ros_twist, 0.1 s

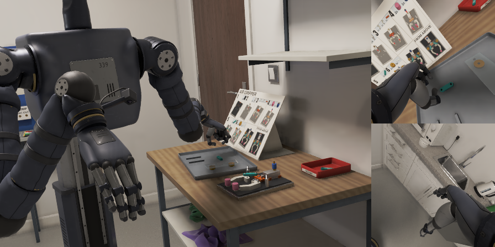R 469 -133 262, 0 0 -100, 100 0 0, 96, tips 15 -12 123, 21 106 124, 4 106 125, -13 107 122, -28 104 102. L -201 678 61, 0 0 -100, -37 -93 0, 14, tips 17 -26 107, 17 -68 108, 6 -43 74, -10 -40 66, -22 -39 59. Base. Camera 1059 -403 524, -79 57 -20, 60 80 -9

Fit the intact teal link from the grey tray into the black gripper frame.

right_twist: {linear: {x: 0.000, y: 0.000, z: 0.000}, angular: {x: 0.00, y: 0.00, z: 0.00}}
right_gripper: {position: 0.096}
right_thumb: {thumb_x: 0.000, thumb_y: 0.000, thumb_z: 0.000}
right_index: {index_x: 0.000, index_y: 0.000, index_z: 0.000}
right_middle: {middle_x: 0.000, middle_y: 0.000, middle_z: 0.000}
right_ring: {ring_x: 0.000, ring_y: 0.000, ring_z: 0.000}
right_little: {little_x: 0.000, little_y: 0.000, little_z: 0.000}
left_twist: {linear: {x: -0.002, y: 0.000, z: -0.023}, angular: {x: -0.03, y: -0.03, z: -0.03}}
left_gripper: {position: 0.014}
left_thumb: {thumb_x: 0.000, thumb_y: 0.000, thumb_z: 0.000}
left_index: {index_x: 0.000, index_y: 0.000, index_z: 0.000}
left_middle: {middle_x: 0.000, middle_y: 0.000, middle_z: 0.000}
left_ring: {ring_x: 0.000, ring_y: 0.000, ring_z: 0.000}
left_little: {little_x: 0.000, little_y: 0.000, little_z: 0.000}
cmd_vel: {linear: {x: 0.000, y: 0.000}, angular: {z: 0.00}}
